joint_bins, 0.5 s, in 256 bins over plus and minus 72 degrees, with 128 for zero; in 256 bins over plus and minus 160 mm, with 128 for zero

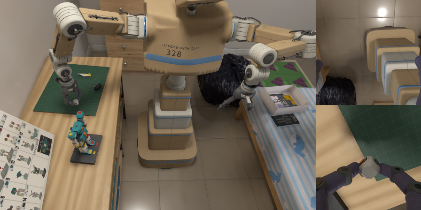R joints 132 39 128 111 21 11 -22, 187 -584 887, 1 0 -100, -84 54 0, 22, tips 0 -18 145, 0 20 146. L joints 114 32 -100 117 -84 19 -96, 345 220 1026, 0 0 -100, 0 -100 0, 126, tips 0 75 146, 0 -74 147. Torso joints 529. Base. Camera 905 -231 1784, -61 9 -79, 6 100 7

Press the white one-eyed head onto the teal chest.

133 107 121 120 142 149 76 13 128 128 128 128 128 128 128 128 128 128 128 128 128 255 128 128 128 128 128 128 128 128 128 128
